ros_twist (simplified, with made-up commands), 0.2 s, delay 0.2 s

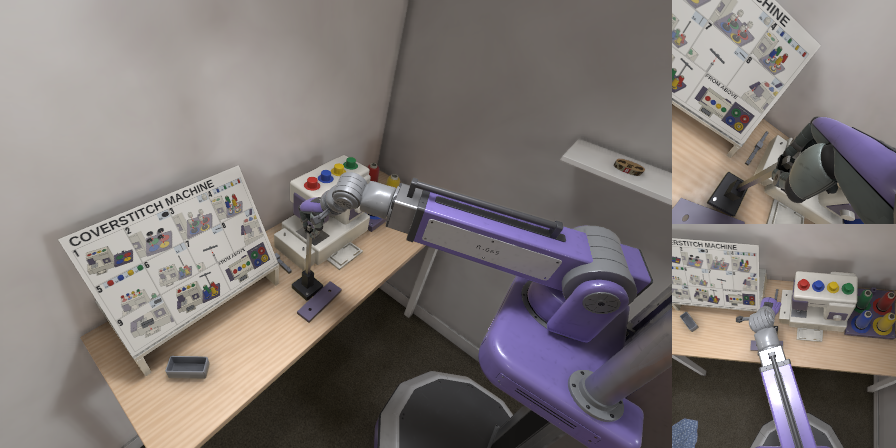R 651 147 248, -1 0 -100, 99 -16 0, 0, tips 15 39 121, 16 61 122, 7 33 78, -8 29 70, -16 30 60. Base. Camera 203 705 921, 41 -63 -66, -79 -61 8

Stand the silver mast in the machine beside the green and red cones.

twist: {linear: {x: -0.001, y: 0.000, z: 0.085}, angular: {x: 0.00, y: 0.00, z: 0.00}}
gripper: {position: 0.000}
thumb: {thumb_x: 0.000, thumb_y: 0.000, thumb_z: 0.000}
index: {index_x: 0.000, index_y: 0.000, index_z: 0.000}
middle: {middle_x: 0.000, middle_y: -0.002, middle_z: -0.010}
ring: {ring_x: 0.000, ring_y: 0.001, ring_z: -0.005}
little: {little_x: -0.003, little_y: 0.002, little_z: -0.005}
cmd_vel: {linear: {x: 0.000, y: 0.000}, angular: {z: 0.00}}
